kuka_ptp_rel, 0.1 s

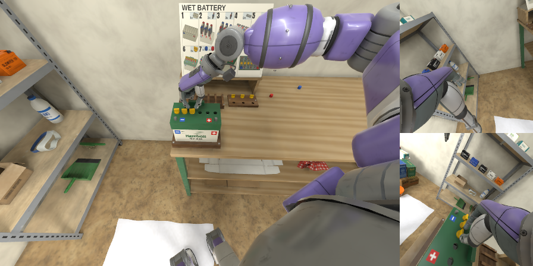R joints 118 64 -107 110 101 -46 -18, 464 -182 1034, 0 -1 -100, 52 85 -1, 5, tips 15 33 124, 15 62 125, 7 43 70, -10 40 65. L joints 3 54 49 134 69 -98 14, 331 398 1096, 0 0 -100, -100 0 0, 96, tips 15 12 123, 21 -106 124, 4 -106 125, -13 -107 122. Torso joints 487. Base. Head -27 53. Camera 121 -34 1370, 53 -28 -80, -46 -89 0

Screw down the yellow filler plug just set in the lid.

R: PTP_REL {A1 -2.33, A2 -2.66, A3 2.79, A4 -5.52, A5 6.77, A6 -6.64, A7 -13.86}
R: SET_middle({middle_x 0.9, middle_y -0.3, middle_z 0.9})
L: PTP_REL {A1 0.03, A2 0.05, A3 -0.05, A4 -0.03, A5 0.00, A6 0.03, A7 0.02}
